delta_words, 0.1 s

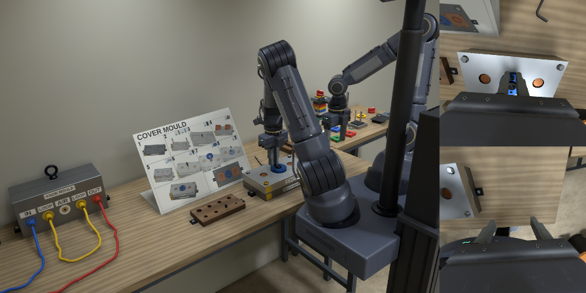R 413 598 1316, 0 100 0, 84 0 55, 77. L 163 645 1261, 0 100 0, 84 1 54, 14. Base. Camera 732, -3 41 91, 100 7 0

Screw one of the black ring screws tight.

R right 0 L left 3 down 1 near 3 ccw 28 B500500500
